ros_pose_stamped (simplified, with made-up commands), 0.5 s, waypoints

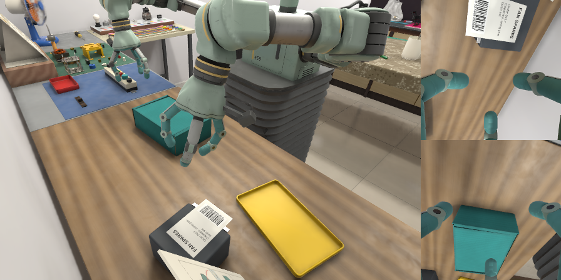R 550 -233 159, -3 21 -98, -98 20 7, 103, tips 0 -60 146, 52 30 147, -51 30 147. L 678 301 203, 33 -3 -94, 60 78 18, 59, tips 0 38 139, 32 -19 139, -32 -19 139. Base. Camera 874 622 512, -50 -63 -60, -79 62 1
right_pose: {position: {x: 0.5501, y: -0.2333, z: 0.1592}, orientation: {x: -0.625, y: 0.773, z: 0.090, w: 0.055}}
right_gripper: {position: 0.1031}
right_thumb: {thumb_x: 0.0000, thumb_y: -0.0595, thumb_z: 0.1462}
right_index: {index_x: 0.0517, index_y: 0.0296, index_z: 0.1468}
right_middle: {middle_x: -0.0515, middle_y: 0.0299, middle_z: 0.1469}
left_pose: {position: {x: 0.6778, y: 0.3015, z: 0.2032}, orientation: {x: 0.328, y: 0.929, z: 0.040, w: 0.166}}
left_gripper: {position: 0.0589}
left_thumb: {thumb_x: 0.0000, thumb_y: 0.0376, thumb_z: 0.1393}
left_index: {index_x: 0.0323, index_y: -0.0188, index_z: 0.1393}
left_middle: {middle_x: -0.0324, middle_y: -0.0188, middle_z: 0.1393}
base: {forward: 0.0000, left: 0.0000, turn_left: 0.000}

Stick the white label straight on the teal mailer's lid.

right_pose: {position: {x: 0.5503, y: -0.2325, z: 0.1591}, orientation: {x: -0.625, y: 0.773, z: 0.089, w: 0.055}}
right_gripper: {position: 0.1033}
right_thumb: {thumb_x: 0.0000, thumb_y: -0.0597, thumb_z: 0.1461}
right_index: {index_x: 0.0515, index_y: 0.0295, index_z: 0.1466}
right_middle: {middle_x: -0.0514, middle_y: 0.0301, middle_z: 0.1466}
left_pose: {position: {x: 0.6917, y: 0.3736, z: 0.2128}, orientation: {x: 0.177, y: 0.966, z: 0.065, w: 0.180}}
left_gripper: {position: 0.0593}
left_thumb: {thumb_x: 0.0000, thumb_y: 0.0371, thumb_z: 0.1388}
left_index: {index_x: 0.0330, index_y: -0.0187, index_z: 0.1388}
left_middle: {middle_x: -0.0331, middle_y: -0.0188, middle_z: 0.1388}
